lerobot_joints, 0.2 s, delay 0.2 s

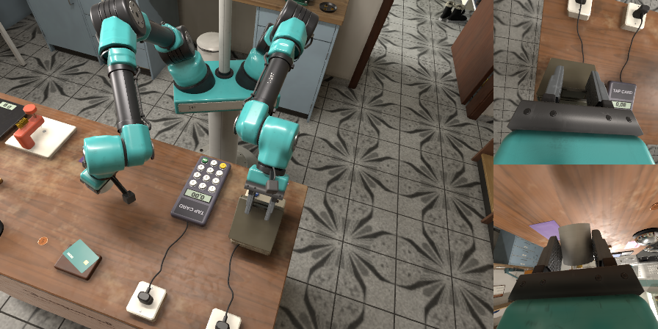R joints 3 42 75 -38 83 -41, 675 -425 117, -29 -30 -91, 79 -61 -5, 51. L joints -23 53 63 -23 32 5, 856 -19 184, 58 -30 -76, -46 -89 0, 39. Camera 1217 -156 867, -59 15 -80, 16 99 7
{"right_j1.pos": 2.5, "right_j2.pos": 42.2, "right_j3.pos": 75.4, "right_j4.pos": -37.8, "right_j5.pos": 83.3, "right_j6.pos": -40.9, "right_grip.pos": 54, "left_j1.pos": -22.9, "left_j2.pos": 53.2, "left_j3.pos": 63.1, "left_j4.pos": -22.9, "left_j5.pos": 32.1, "left_j6.pos": 5.4, "left_grip.pos": 42}

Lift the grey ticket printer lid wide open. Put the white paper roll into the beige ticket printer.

{"right_j1.pos": -0.8, "right_j2.pos": 40.0, "right_j3.pos": 76.3, "right_j4.pos": -25.1, "right_j5.pos": 73.4, "right_j6.pos": -44.3, "right_grip.pos": 43, "left_j1.pos": -23.0, "left_j2.pos": 60.8, "left_j3.pos": 48.0, "left_j4.pos": -19.6, "left_j5.pos": 33.3, "left_j6.pos": 1.1, "left_grip.pos": 39}
